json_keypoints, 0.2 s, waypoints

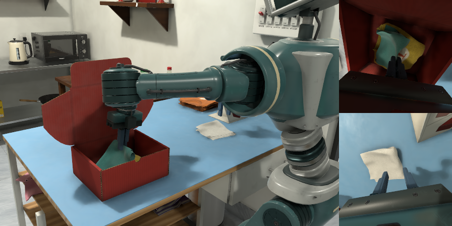R 470 -212 89, 1 4 -100, -16 -99 -4, 40. L 408 377 107, 1 13 -99, 1 -99 -13, 3. Base. Camera -428 869 570, 72 -60 -33, -63 -78 3
{"right": {"points": [468.8, -216.6, 208.6, 474.7, -182.6, 89.8, 465.1, -242.0, 87.6]}, "left": {"points": [406.8, 361.7, 225.8, 407.6, 365.3, 105.3, 407.5, 388.6, 108.3]}, "base": [0.0, 0.0, 0.000]}

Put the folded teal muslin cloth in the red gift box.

{"left": {"points": [407.4, 359.4, 218.4, 408.7, 359.4, 98.0, 408.5, 379.3, 99.6]}, "base": [-0.1, 0.0, 0.000]}
